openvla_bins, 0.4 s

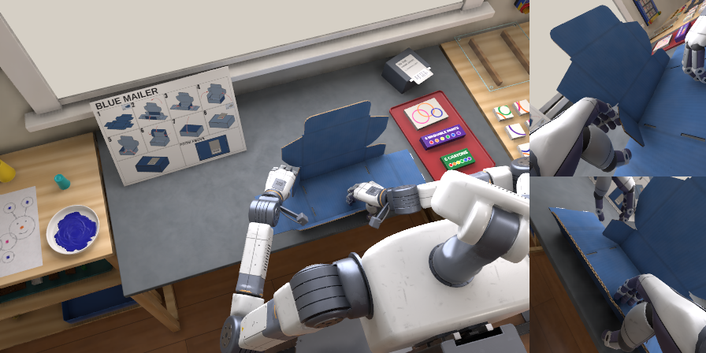R 300 101 1441, 1 49 87, -70 -62 35, 55, tips 15 11 124, 21 81 126, 4 81 125, -12 84 121, -27 86 109. L 73 32 1427, 13 14 98, -34 94 -9, 42, tips 14 -18 125, 21 -74 125, 4 -75 126, -12 -76 122, -27 -78 109. Base. Camera 1349, 0 -46 -89

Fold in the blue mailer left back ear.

128 128 128 128 128 128 171 128 128 128 128 129 127 128 129 128 128 128 128 128 128 128 156 118 128 131 122 113 111 128 128 128 129 128 129 128 128 128 128 128 128 128 128 128 128 128 128
